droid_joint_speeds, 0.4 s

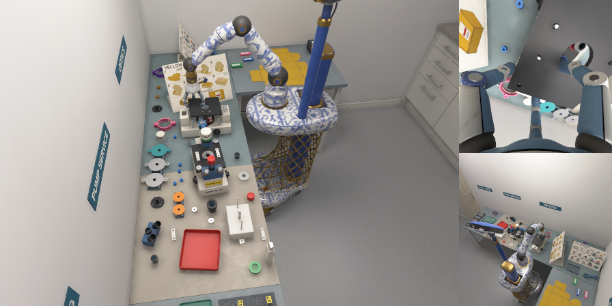R joints 17 32 15 101 -11 49 -88, 529 -51 983, 0 -1 -100, -1 100 -1, 75, tips 0 -43 146, 42 25 147, -38 23 146. Torso joints 592. Base. Camera 507 1347 2093, -9 -66 -75, -99 13 0

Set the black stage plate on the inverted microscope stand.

[-0.01, 0.01, 0.00, 0.00, -0.01, -0.02, 0.01, 0.58, 0.000, 0.000, 0.000, 0.000, 0.000, 0.000, 0.000, 0.000, 0.000, 0.000, 0.000, 0.000, 0.000]
